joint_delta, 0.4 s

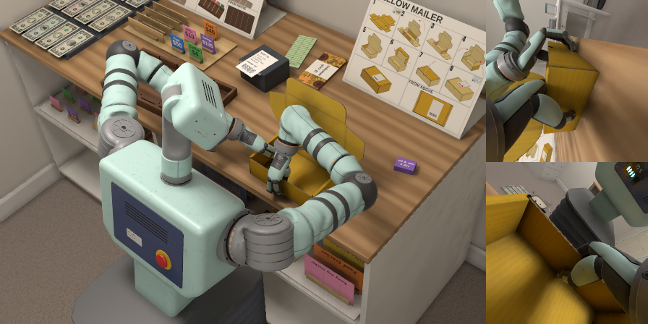R joints 82 24 -67 86 148 -124 -59, 399 3 815, 5 0 -100, -100 -2 -5, 0, tips 15 35 103, 20 44 103, 4 45 103. L joints 92 72 -105 127 4 -21 50, 480 113 826, 57 -12 -81, -2 99 -15, 4, tips 12 -34 101, 18 -50 104, 3 -52 104. Torso joints 172. Base. Camera -508 -832 2230, 47 50 -72, 67 -74 -8

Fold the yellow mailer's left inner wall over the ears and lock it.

R489494502490491495494500t502524487i497486493m500494498 L686400332501661404474496t504479490i499513495m500508497 B500500500
